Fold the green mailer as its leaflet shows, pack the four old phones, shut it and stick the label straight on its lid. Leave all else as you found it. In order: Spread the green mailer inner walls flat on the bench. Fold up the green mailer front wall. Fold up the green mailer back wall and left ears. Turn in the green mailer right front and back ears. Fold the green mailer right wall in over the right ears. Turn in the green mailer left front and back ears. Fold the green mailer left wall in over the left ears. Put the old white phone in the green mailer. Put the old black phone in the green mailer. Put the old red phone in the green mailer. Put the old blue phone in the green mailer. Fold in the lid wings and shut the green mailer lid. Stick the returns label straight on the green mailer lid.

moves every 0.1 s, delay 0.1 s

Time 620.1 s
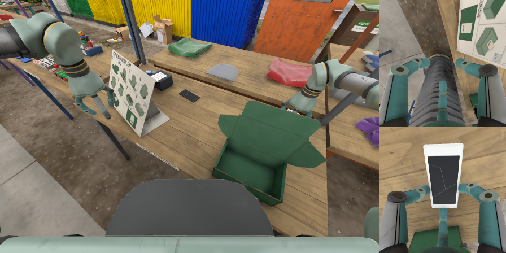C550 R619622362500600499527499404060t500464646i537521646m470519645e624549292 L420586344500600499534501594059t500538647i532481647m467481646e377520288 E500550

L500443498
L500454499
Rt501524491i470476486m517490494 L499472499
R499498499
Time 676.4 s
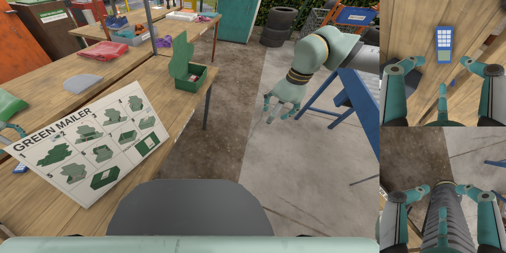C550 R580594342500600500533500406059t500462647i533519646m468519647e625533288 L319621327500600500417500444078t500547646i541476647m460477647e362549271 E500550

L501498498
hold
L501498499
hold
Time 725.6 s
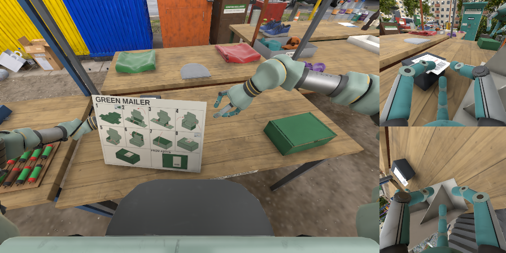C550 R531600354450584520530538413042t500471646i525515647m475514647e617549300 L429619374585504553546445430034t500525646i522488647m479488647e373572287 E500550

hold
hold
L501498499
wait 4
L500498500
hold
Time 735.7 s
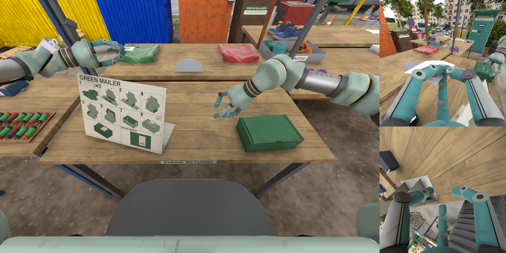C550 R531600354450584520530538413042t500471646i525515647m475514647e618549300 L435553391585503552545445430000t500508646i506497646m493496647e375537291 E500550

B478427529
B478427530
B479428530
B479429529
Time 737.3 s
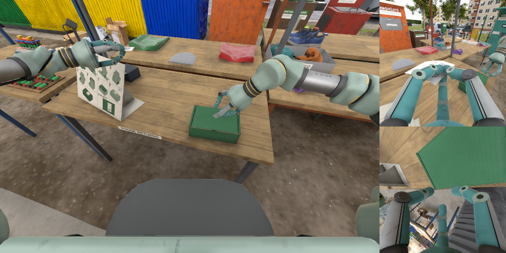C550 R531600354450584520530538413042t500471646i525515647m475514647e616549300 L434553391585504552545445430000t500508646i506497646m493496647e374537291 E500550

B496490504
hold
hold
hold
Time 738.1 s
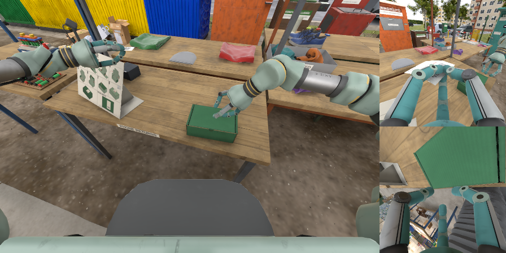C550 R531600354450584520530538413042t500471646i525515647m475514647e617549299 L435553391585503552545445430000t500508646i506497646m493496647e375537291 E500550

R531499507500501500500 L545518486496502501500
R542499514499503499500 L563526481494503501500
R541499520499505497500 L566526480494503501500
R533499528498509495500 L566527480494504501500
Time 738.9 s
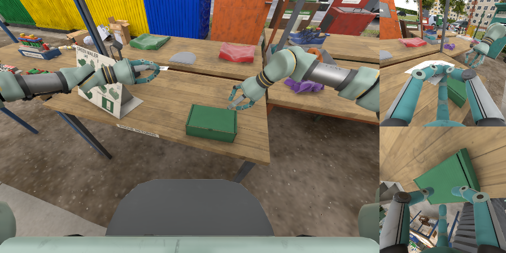C550 R549601368460589523519532407042t500471646i525515647m475514647e617547300 L470569380588511545542438433000t500508646i506497646m493496647e379541297 E500550

R492501519496520489500 L558526481495503501500
R494502513496521488500 L556526481495503500500
R496501510496521488500 L555526482495503500500
R498501509496520488500 L554526483495503500500
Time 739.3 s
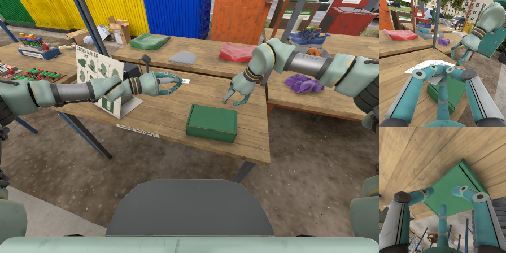C550 R547602376479594525499525403042t500471646i525515647m475514647e606542308 L491579374590514541540434436000t500508646i506497646m493496647e387550305 E500550

R499500509496520489500 L554526483495503501500
R497502510496519489500 L554526483495503501500
R495502511496518490500 L553526483496503501500
R495502508497512493500 L553526484496503501500
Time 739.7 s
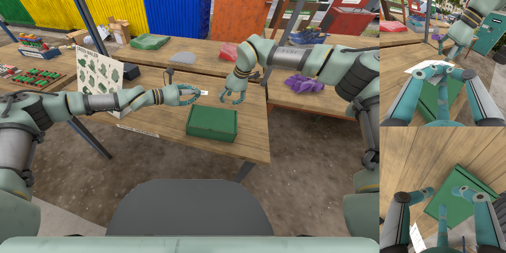C550 R547604380498597523479522405042t500471646i525515647m475514647e595538314 L510589368591518537538430439000t500508646i506497646m493496647e397562311 E500550

R498500504 L551526484496502501500
L542527486496502500500
L531527489497501500500
L516519493
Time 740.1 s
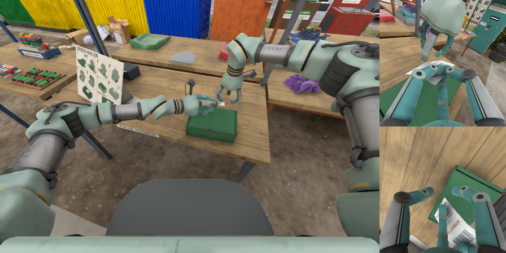C550 R546604382507598519470521407042t500471646i525515647m475514647e588537317 L528599362592520533537428442000t500508646i506497646m493496647e410575315 E500550

hold
hold
hold
L500499499
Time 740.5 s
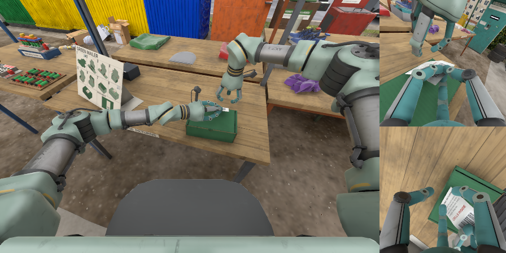C550 R546604382506598520470521407042t500471646i525515647m475514647e588537317 L532604361592521532537427442000t500508646i506497646m493496647e413580315 E500550

hold
hold
hold
hold
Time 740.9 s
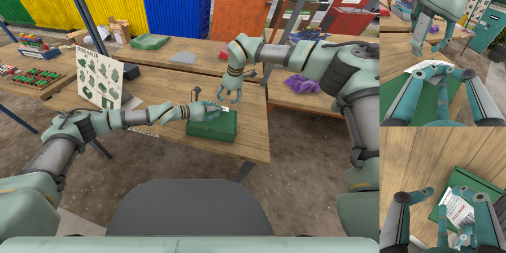C550 R546604382506598520470521407042t500471646i525515647m475514647e588537317 L532604361592521532537427442000t500508646i506497646m493496647e414580315 E500550

R499499498 L499498498
R498499498
hold
R499498499 L499499498
hold
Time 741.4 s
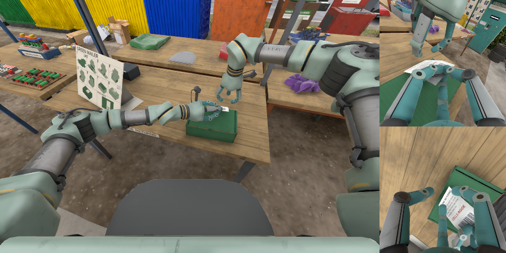C550 R546604382506598520470521407042t500471646i525515647m475514647e588537317 L532604361592521532537427442000t500508646i506497646m493496647e413580315 E500550

hold
hold
R493506498 L499503497
R486514497 L497508497
R480521496 L496512497499500500500
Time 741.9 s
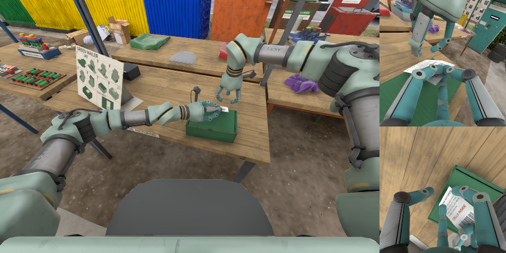C550 R545605382506598520470521407042t500471646i525515647m475514647e587537317 L532605361592521532537427442000t500508646i506497646m493496647e413580315 E500550

R479521496 L496512497497500501500
R484519496 L497510497494500501500
R490516497 L499508498491500502500
R495513497 L500507498489500503500
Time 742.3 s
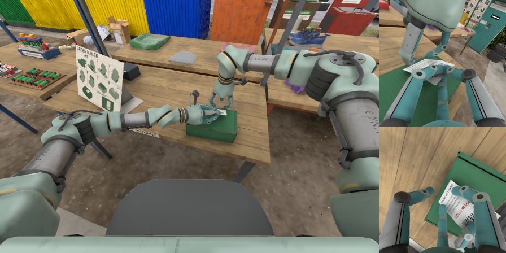C550 R538613381507598519470521407042t500471646i525515647m475514647e583542319 L530609360592523531537425446000t500508646i506497646m493496647e413581314 E500550

R498510498 L501505498489500503500
R500509498 L500503498492500502500
R500508498 L500501498
R500509498
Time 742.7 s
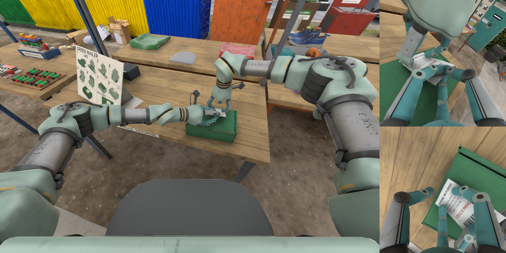C550 R537618381506598520470521407042t500471646i525515647m475514647e582545320 L530612360591529528539420455000t500508646i506497646m493496647e414574317 E500550

R500508498
hold
hold
Lt500490495i488506492m515509490
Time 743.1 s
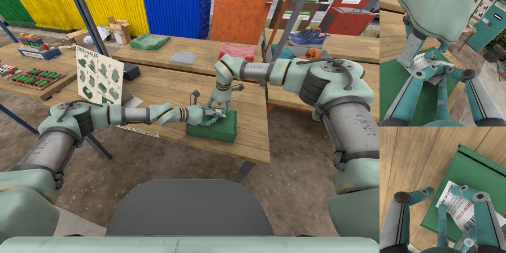C550 R537619381506598520470521407041t500471646i525513646m475513646e582546320 L530612361591530528540420455000t500507646i506497646m493496647e415574318 E500550

Lt500489494i486507491m517510489
Rm500502501 Lt500488493i485508490m518511488
Ri500502501 Lt500490495i488507492m515509490
L500498499t500495497i492504495m510506493
L500497499t500503499i502499498m500500497
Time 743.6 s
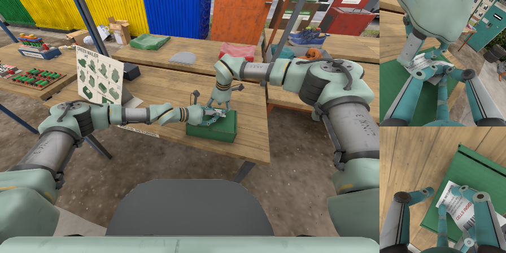C550 R537619381506598519470520407041t500471646i525514646m475514646e582546320 L531612361591530528540420455000t500507646i506497646m493496647e415574318 E500550

L500497499t500509500i508495500m493496499
Rm500503500 L500497499t500509501i508495501m492496500
Rm500503501 L499497500i507496502m493496500
Ri500502502 L499497500m495498500
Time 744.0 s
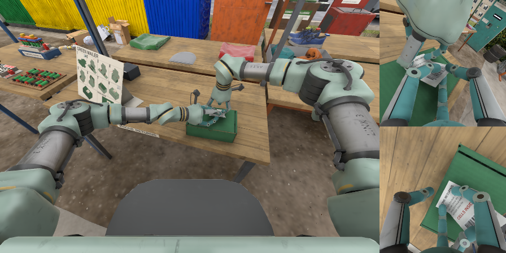C550 R537619381506598519470520407041t500471646i525514646m475514646e582546321 L531611361591529528539420455015t500516646i513493646m486492647e415573318 E500550

L500497500
Ri500503502
Lm501500500
R500505499 L500498496
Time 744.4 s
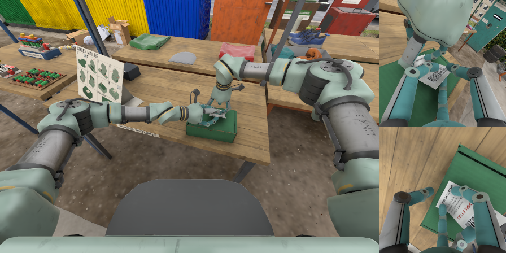C550 R537619381507598519470521407041t500471646i525514647m475514647e582546321 L531611361591529528539420455020t500517647i515492647m482490647e415572318 E500550

Rm500503500 L497499484m502501500
L494499469
L490497456m503505498
Ri503502501m498502501 L487493449e474531476
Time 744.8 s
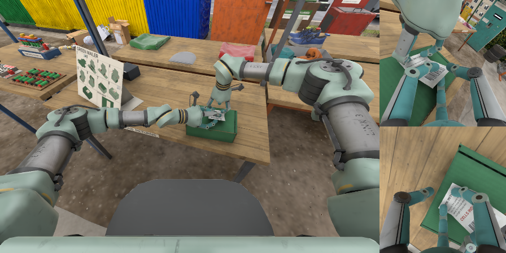C550 R537619381506598519470520407040t500471646i522515646m477516646e582546320 L529611355591530528540420456021t500517647i515492647m485484648e412577316 E500550

Ri505502501m497501501 L482486448m502507498e472521476
R501503498i505501501m497500501 L476480454m501504499e469514476
Ri505502501 L469473464504500499500e465506475
Ri506502502 L463469473508501498500e462502472
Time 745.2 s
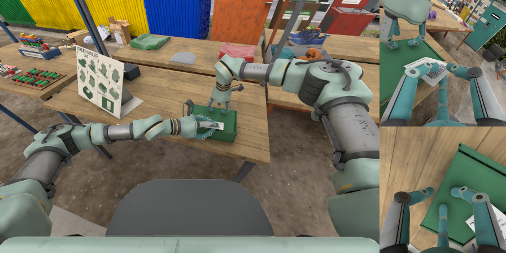C550 R537619381506598520470521407039t500471646i523514646m476515646e582546321 L521605337591529529540420455017t500517647i515492647m486493646e399588305 E500550

Ri506502502m496501502 L459465481512501497500m500501500
Ri506502502 L459465486513501497500
Ri507502502 L472475491510500498500m500500501
Rm495501502 L487487496m500499501
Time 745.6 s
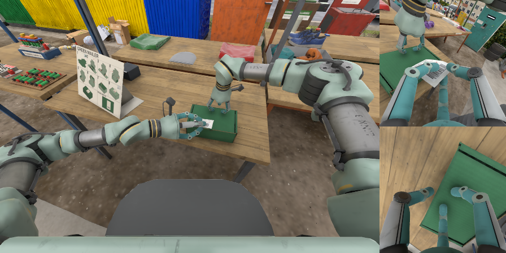C550 R537620381506598520470520407040t500471646i523514646m477515646e583546321 L508594332592522531537426444017t500517647i515492647m486494646e388586297 E500550

Ri507503502
Lm500498500
Rm494501503
Ri507503502 Lm499499500
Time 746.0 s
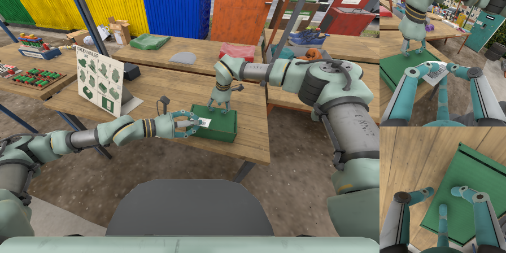C550 R537620381506598519470520407040t500471646i524514646m477515646e582546321 L506593332592521532537427443017t500517647i515492647m486492647e384584294 E500550

Rm493500503 Lm499499500
Rm493500502
Rm492500502 L502500500
hold
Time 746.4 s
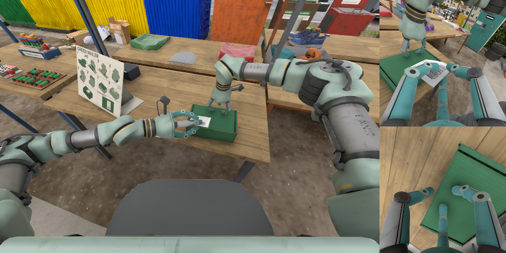C550 R537619381506598519470520407041t500471646i526515647m477515647e582546321 L506593332592521532537427443018t500517647i515492647m485491647e384584295 E500550

Ri504502501
Rm492501501 L501499499
Rm492501501
Ri503502501
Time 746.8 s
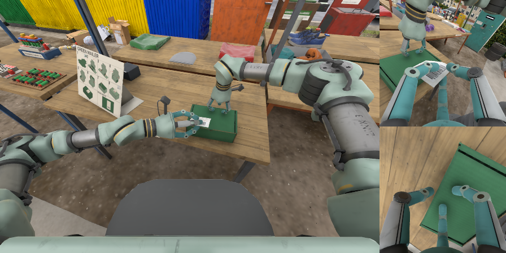C550 R537619381506598519470520407042t500471646i526515647m475514647e582546321 L506593332592521532537427443018t500517647i515492647m485491647e385584295 E500550

R501502499
R501493499
R502484499500501500500 L503499501
R504477499499505501500i501501501m497502501 L512501509499500501500
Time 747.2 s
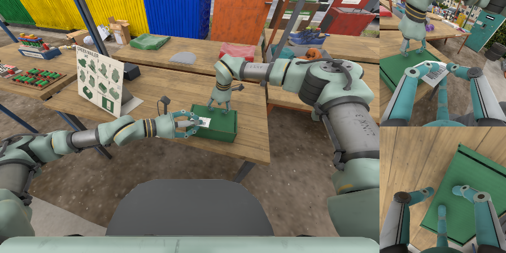C550 R537618381507598519470520407047t500471646i529516648m469515648e583545320 L506593332592521532537427443018t500517647i515492647m485491647e385584294 E500550

R507475498496510503500i497499499m504500499 L522503517498499502500
R511481498494515504500m506499499 L530505523497499502500
R513486499493517504500i497498499m505499499 L533507526497499503500m500501500
R513490499493518504500 L533507527497499503500
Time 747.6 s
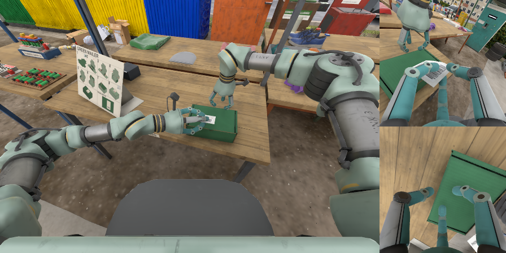C550 R540611381505599514458515411044t500471646i526515647m473515647e583542320 L514594339592524532538426445018t500517647i515492647m485491647e391585300 E500550

R512490498492519505500 L531507527497498503500e534493526
R513490498492519505500 L527506526497498502500m501500500e531492523
R512491498493517504500 L524506525
R508494498495512502500 L519507525499499501500
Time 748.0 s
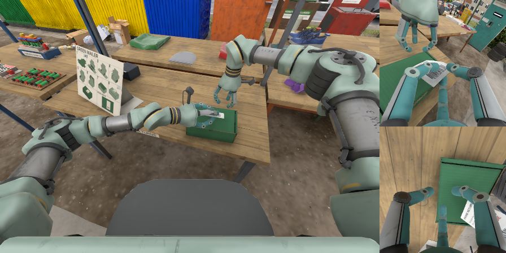C550 R544608380501600503438503422042t500471646i525514647m474515647e583541319 L524597348590528532542425448018t500517647i515492647m485492647e403583308 E500550

R503496498498506501500 L515507525
L512507524
L510507522499500500500
L507505515
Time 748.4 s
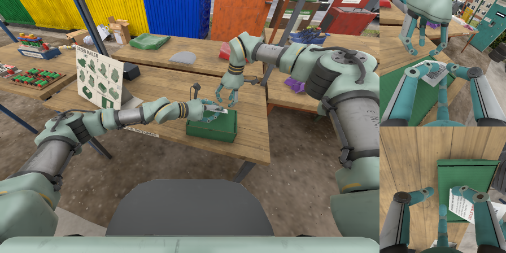C550 R546607380500600500432500427042t500471646i525514647m474515647e583541319 L530600358590529533542425449018t500517647i515492647m486492647e410581313 E500550

hold
hold
hold
Lm500499500
